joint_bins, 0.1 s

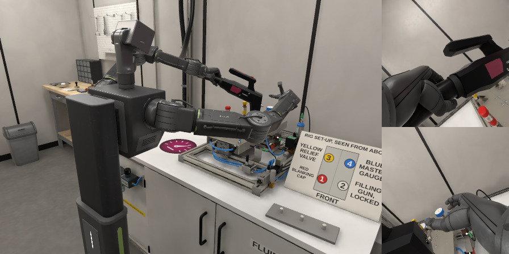R joints 74 51 -57 59 114 -38 33, 726 -322 345, 34 88 -34, 93 -36 0, 56, tips 38 18 104, 21 89 103, 5 84 107, -8 33 63, -18 32 53. L joints 130 12 -119 93 49 -56 98, 642 -30 419, 59 -5 -81, -80 10 -59, 13, tips 16 -15 102, 18 -50 107, 4 -31 101, -9 -39 99, -22 -43 91. Torso joints 778. Base. Camera -543 -817 650, 73 60 -33, 64 -77 0

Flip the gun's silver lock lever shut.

128 128 128 128 128 128 128 98 122 141 119 128 131 126 128 134 124 127 152 125 122 151 129 128 128 128 128 128 128 128 0 128 128 128 128 128 128 128 128 128 128 128 128 128 128 128 128 128 128 128
